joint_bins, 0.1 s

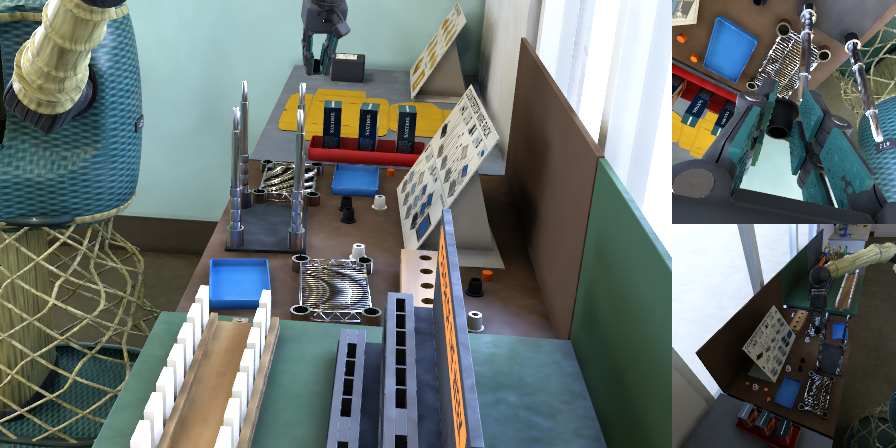R joints 145 46 54 110 -33 -73 -60, 607 -133 343, -12 40 -91, -96 -29 0, 22. Torso joints 514. Base. Camera 747 -2013 753, -4 93 -38, 100 6 5

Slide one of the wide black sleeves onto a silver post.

129 129 128 131 128 129 130 34 128 128 128 128
